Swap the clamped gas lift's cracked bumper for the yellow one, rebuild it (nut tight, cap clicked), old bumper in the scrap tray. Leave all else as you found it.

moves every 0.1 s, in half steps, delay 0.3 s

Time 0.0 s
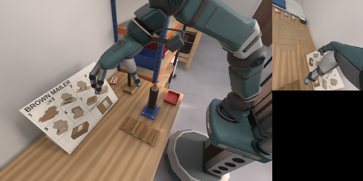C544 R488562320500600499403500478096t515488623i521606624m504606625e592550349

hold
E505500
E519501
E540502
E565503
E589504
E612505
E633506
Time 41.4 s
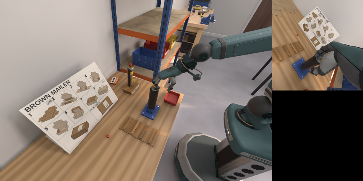C544 R538610371499600500402499520039t515518624i524575626m507567623e651536352

R502504530m499506502
R498504532500506500500i500505500m501505501
R492504533500506500500i500508500
R485502528i500510501m501502500
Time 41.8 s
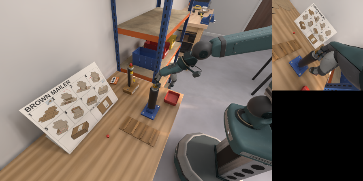C544 R539610376500600500403500524038t515518624i524570625m505571625e651536353

R479502520499502498500i500511501
R475502508i501512501m500501500
R476502496500498500500i501511501
R482500487500496500500
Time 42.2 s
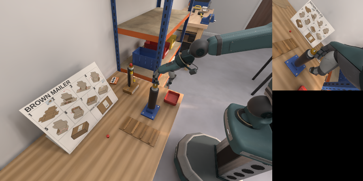C544 R537610381500600500404500527040t515518624i523571625m506575625e648537354

R489500479500494500500i501501500
R492500475500494500500i501498500
R496500478i501495500
R497500486500498500500i500493500
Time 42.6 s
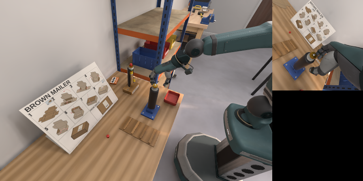C544 R533610379500600500403500524047t515518624i524583626m506575625e645537355

R501500493500498500500i500493500
Ri499493500m501496500
Ri499493500m501495500
Ri499493499
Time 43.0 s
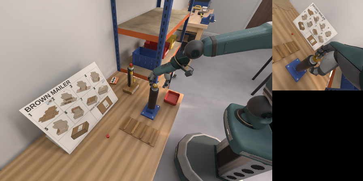C544 R532610376500600500403500522047t515518624i525580626m506579626e645537354

Ri499492499m500494499
Ri498492499m500493499
Ri498492499m500492498
R504500496i498491499
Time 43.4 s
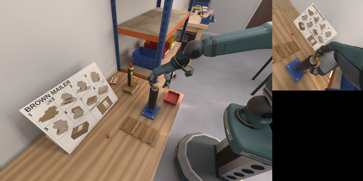C544 R531610376500600500402500522046t515518624i525578626m506579626e645537354

R503500487500498500500m500492498
R503500479500496500500i498491499m501491498
R505500475500494500500
R510500475m500488498
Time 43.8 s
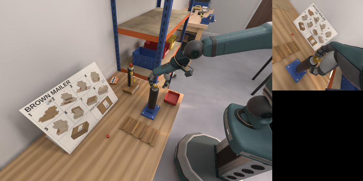C544 R531610375499600500402499522045t515518624i524575626m506579626e645537354

R518500482499498498500i501504500m499488497
R524500490i501506501m498488497
R525500501
R525500510500502500500
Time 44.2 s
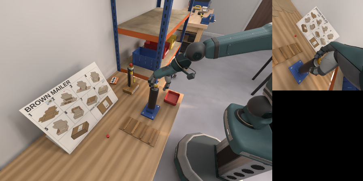C544 R532610370500600500402500518040t515518624i523570625m508574625e646537353

R522500518500504500500m499500500
R516502523500506500500m499504501
R511502526500506500500m499506502
R506502526499506498500m499508503
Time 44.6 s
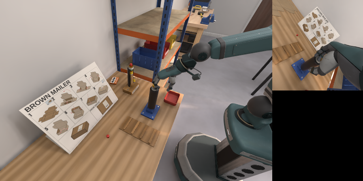C544 R537610371500600500402500519038t515518624i523575626m507566623e651536352

R505502529499506498500m500509503
R501504529500506500500i500502500m500508502
R496504529500506500500i500505500
R492504529499506498500i501507500m501501500
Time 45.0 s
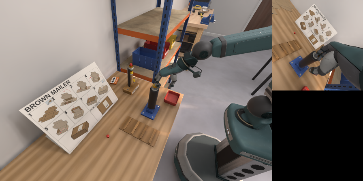C544 R539609376500600500403500523039t515518624i523571625m505573625e652536353

R484502526i501509501m501499500
R479502520500502500500i501509501
R477502507500500500500i501510501
R479502495500498500500i501506500
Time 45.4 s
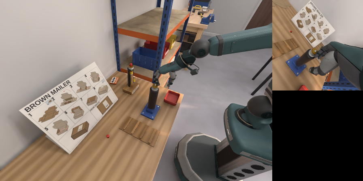C544 R538610381500600500404500527041t515518624i523571625m506576626e649537354

R484500486500496500500i501502500
R488500479500494500500i501499500
R490500476500494500500i501497500
R495500476500494500500i500494500
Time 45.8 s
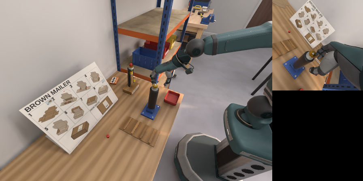C544 R533610380500600500403500526046t515518624i524582625m507576626e646537355

R498500483i500493500
Ri499492500m500498499
Ri499492500
Ri499492499m500496499
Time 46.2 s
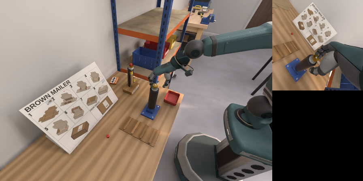C544 R532610377500600500403500522047t515518624i525581626m506578626e645537354

Ri498492499m500495499
Ri498491499m500494499
Ri498491499
R502500499m501493498
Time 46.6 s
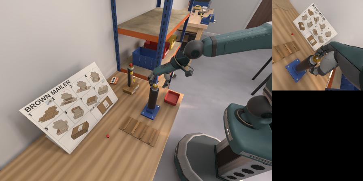C544 R531610376500600500402500522046t515518624i525579626m506579626e645537354

R494500501i498490498
R486502503m501493498
R482502504
R487500504
R492498502i500500501m500502501
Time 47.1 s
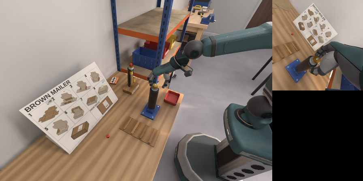C544 R530610376500600500402500522042t515518624i524574625m507574625e643538355

Ri501505501m500504501
Ri501506501
Rt500506500i501497501m499496501
Ri500496501m499496501
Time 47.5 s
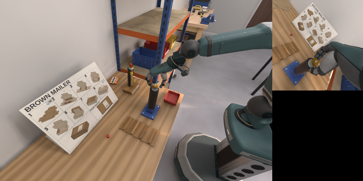C544 R528610377500600500402500522038t515518624i523570625m507572624e641538355

Rt500506500i500495500m500495500
Rt500505500i500493500m500495500
Rt500504500m500495500
Rt500504500i500494500m500495500
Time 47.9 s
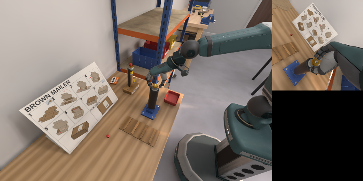C544 R528610377500600500402500522032t515523624i524569626m506570626e641538355

Rt500502500i500498500m500495500
Rt500499500m500497500
Rt500508498i499494498m500497498
Rt501517495i498490497m500493497
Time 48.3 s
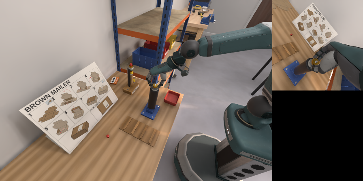C544 R527610377500600500402500522023t515526625i524564626m506564626e641538355

Rt501518495m500493497
Ri499490497
Rm499493497
hold
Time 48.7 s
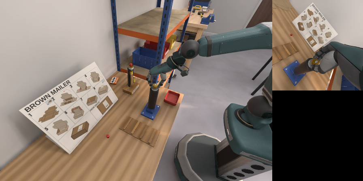C544 R527610377500600500402500522020t515528624i524563626m506563625e641538355

hold
R501498502
R501494502
R500488500
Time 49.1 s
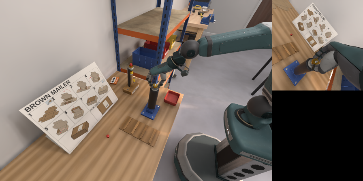C544 R528610377500600500402500522020t515528624i525562626m506563625e641538355

R500482500
R500470500
R500458500
R500458500
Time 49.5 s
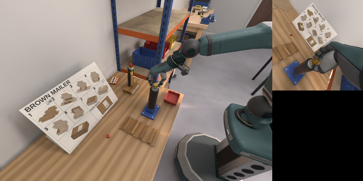C544 R528608377500600500402500522020t515528624i525562626m506563625e641538355

R500468500t502519495i497489497m500492497
R500484500t503521493i497488496m500491496
Rt503523492i497487495m500490496
hold
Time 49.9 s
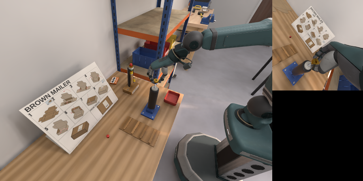C544 R527600377500600500402500522020t515528624i524562626m506563625e642538355

hold
R509500487500498500500
R521500470498496501500
R537508444498492501500
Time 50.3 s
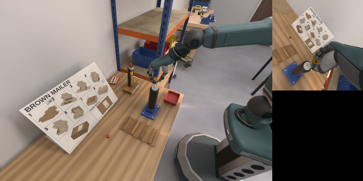C544 R528600377500600500402500522019t516529624i524562626m506563625e642538355

R548522427498490501500
R549550424496490502500
R541574435496490502500
R528594453
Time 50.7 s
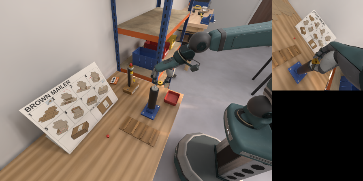C544 R534602367499600499401499517019t516529624i524562626m506563625e650536352

R518606469497496499500
R512612479499496498500
R511612481
R512610483498498501500
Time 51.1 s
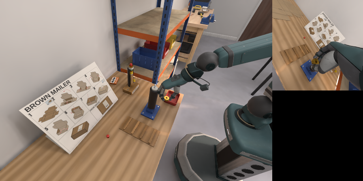C544 R541621356498600497401499512019t516529624i524562626m506563625e653536351

R510610484
R509610487498498501500
R505602488
R504578494
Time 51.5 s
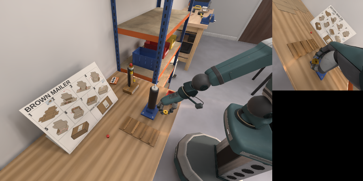C544 R543644353498600497401499510019t516529624i524562626m506563625e642538351

R503554496
R502532499
R500518500t501517495i499489497m500492497
R500508500t500506499i500496499m500497499
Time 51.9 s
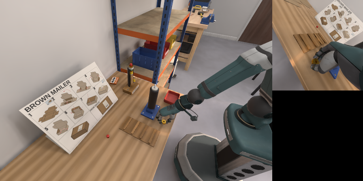C544 R544662351498600496400499510019t516529624i524562626m506563625e630542352

Rt500499500i500501500m500501500
Rt500497500i499503500m500503500
Rt500496500i499505500m500505500
Rt500490500i500513499m500512500
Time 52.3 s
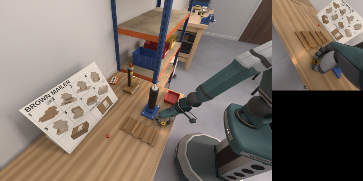C544 R544664351498600496400499510022t515527624i524563626m506564625e628543352

Rt500492500i500511499m500509500
Rt500495500i500506500
Rt500499500
hold
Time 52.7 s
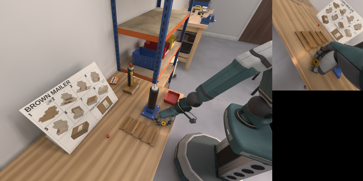C544 R544664351498600496400499510041t515519624i524574625m506574625e628542352

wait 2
R500492500
R501480502
R501464502
R500454500
R500460500
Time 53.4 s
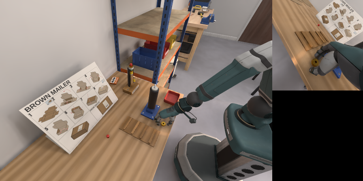C544 R544663351498600496400499510043t515518624i524575626m506575625e630542352

R500472500
R498486501
hold
R500500500
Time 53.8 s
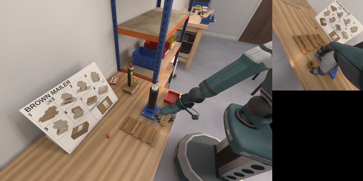C544 R544655351498600496400499510043t515518624i524575626m506575625e636540352

hold
hold
Rt500497501i500504501m500496498
Rt500488501i497514501m499481487
Rt500478500i495524500m499473471
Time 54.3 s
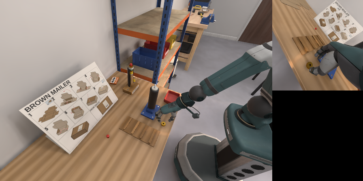C544 R544654351498600496400499510043t515518624i524575626m506575625e636539351

Rt500475498i494524497m500475457
Rt500482497i494515496m501487469
Rt500491498
Rm501499494
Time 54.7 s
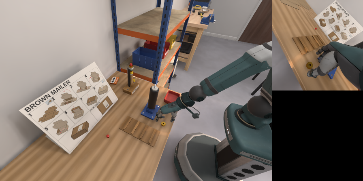C544 R544654351498600496400499510062t515497625i519600626m505547594e636539351

Rm500500495
Ri500504499m500501496
R500496500t500506501i500493500
R498480501t500511502i500487501
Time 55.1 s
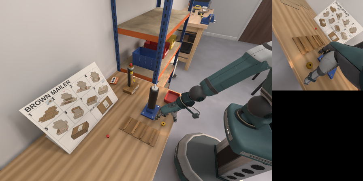C544 R544654351498600496400499510070t515488623i515602625m506543576e636539351

R499460503t500514501i500487498
R498436505498502501500t500512496i500488489
R496418506498504501500t500510492i501488482
R495408507497504499500t500511485i501490486
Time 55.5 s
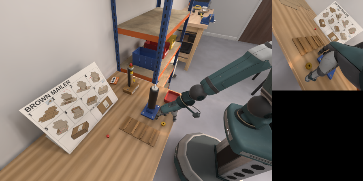C544 R544650352498600496400499510054t515498625i515590625m506544574e639539351

R497406508497506499500t500510486i500497493
R497408508t501510490i500497499
R496408506498504501500t500504496i500497500
R493408508498506501500t500502498
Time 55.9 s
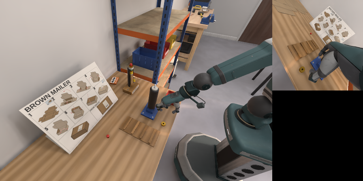C544 R543631353498600495401499513031t516514611i516577608m506544574e650536351

R493410513497506499500t500502499i500499499
R488414521497508499500t501504499i501497499m500500497
R478422533496512500500t500501500i500498500m500500499
R468444552494518501500t500502500i500497500m500500498
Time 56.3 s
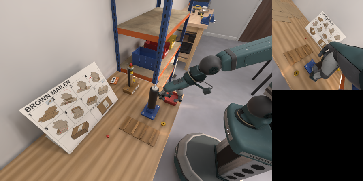C544 R542612355497600493401498517025t516519606i516574608m506544574e657536351

R459470565494522501500t500499500i500502500m500500502
R454498574494524501500
R456520573492524502500
R465542560493522504500
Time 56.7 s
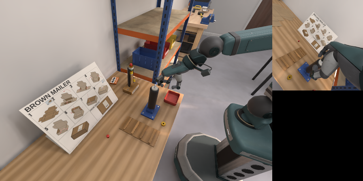C544 R536600364496599490404499529022t516521606i517572607m506544573e653536352

R477558543493518504500
R489566523
R497564508
R502550504
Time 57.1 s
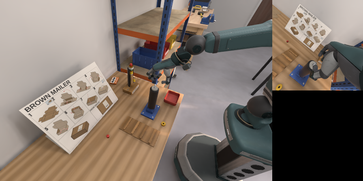C544 R528607376493599485410500544024t516520606i517574607m506544574e644538355

R501532502
R501514502
hold
hold
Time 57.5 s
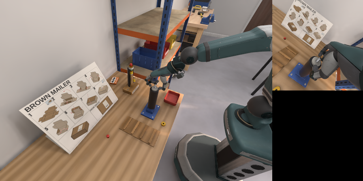C544 R527618377492599485411500545024t516520606i517574607m506544574e640538356

Rt500504500i500496500
R500500500
Rt500504500i500496500
Rt501503500i501496500
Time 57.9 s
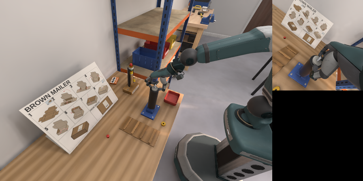C544 R528618377492599485411500545023t516521606i517573607m506544574e640538356

Ri501496500
Rt500498500i500500501
Rt500500499i500499499m500500498
Rt500501499i500498498m500500497
Rt500503500i500496499m500500497
